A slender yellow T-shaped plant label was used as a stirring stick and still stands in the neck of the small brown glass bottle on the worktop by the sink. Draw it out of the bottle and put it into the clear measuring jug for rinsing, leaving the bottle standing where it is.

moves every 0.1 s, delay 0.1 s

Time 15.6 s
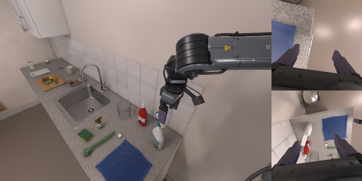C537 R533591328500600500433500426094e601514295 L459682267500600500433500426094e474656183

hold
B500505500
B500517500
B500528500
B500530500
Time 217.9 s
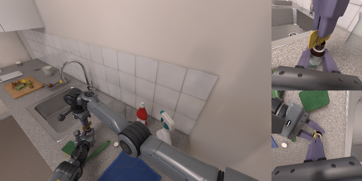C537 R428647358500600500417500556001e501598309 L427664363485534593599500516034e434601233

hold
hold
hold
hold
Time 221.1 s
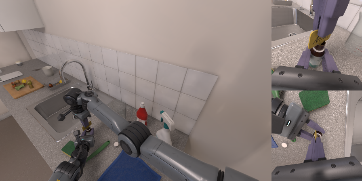C537 R428646359500600500417500556001e501598309 L427664363485534593599500516034e434601233

hold
hold
hold
hold
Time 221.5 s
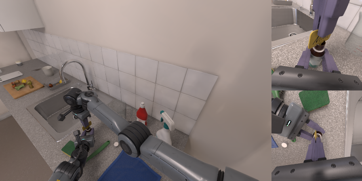C537 R428646359500600500417500556001e501598309 L427664363485534593599500516034e434601233

hold
hold
hold
hold
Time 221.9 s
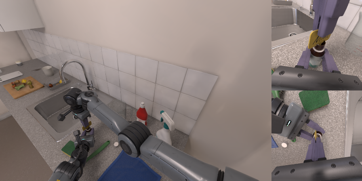C537 R428646359500600500417500556001e501598309 L427664363485534593599500516034e434601233

hold
hold
hold
hold
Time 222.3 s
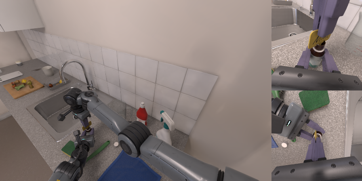C537 R428646359500600500417500556001e501598309 L427664363485534593599500516034e434601233

hold
hold
hold
hold
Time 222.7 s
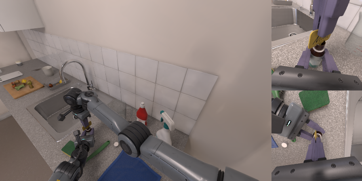C537 R428646359500600500417500556001e501598309 L427664363485534593599500516034e434601233

hold
hold
hold
hold
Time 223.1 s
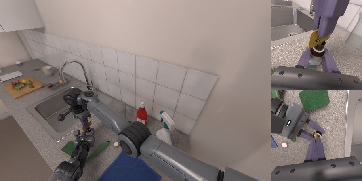C537 R428646359500600500417500556001e501598309 L427664363485534593599500516034e434601233

hold
hold
hold
hold
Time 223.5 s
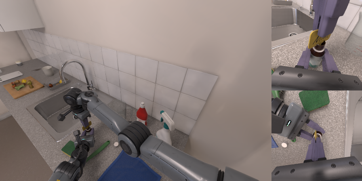C537 R428646359500600500417500556001e501598309 L427664363485534593599500516034e434601233

hold
hold
hold
hold
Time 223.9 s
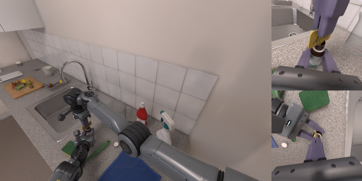C537 R428646359500600500417500556001e501598309 L427664363485534593599500516034e434601233

hold
hold
hold
hold
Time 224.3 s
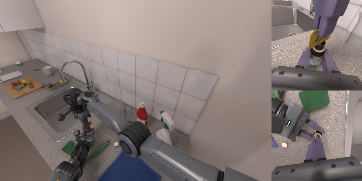C537 R428646359500600500417500556001e501598309 L427664363485534593599500516034e434601233

hold
R499486501
hold
hold
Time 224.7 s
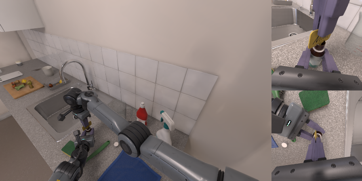C537 R428646359500600500417500556001e501598309 L427664363485534593599500516034e434601233

hold
hold
hold
hold
